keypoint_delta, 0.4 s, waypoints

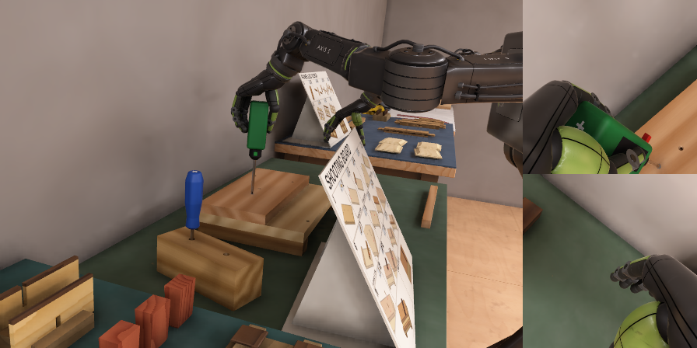R 282 266 1457, 0 100 1, -92 0 40, 96, tips 15 -12 123, 21 106 124, 4 106 125, -12 107 121, -29 104 102. L -1 177 1054, 0 100 2, 87 1 -50, 30, tips 35 -25 123, 19 -74 125, 4 -66 124, -12 -62 121, -28 -67 110. Base. Camera 408, 2 26 97, 100 -7 0

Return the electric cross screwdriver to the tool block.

R499501501500500499500499500t500500499r500500500l500500500 L492480477498498501517500491t486474492i501521496m501505499r500500500l500500500 B500500500
